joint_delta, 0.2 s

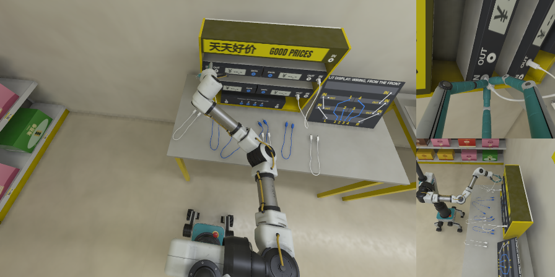R joints 85 1 -60 74 22 -75 -111, 883 113 309, 85 17 -50, -53 23 -82, 4, tips 0 0 197, 10 8 199, -9 8 199. Torso joints 256. Base. Camera 144 5 960, 45 6 -89, 14 -99 0

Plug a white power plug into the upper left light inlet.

R496500502493494514506530t500510496i461485480m539484480 B500500500
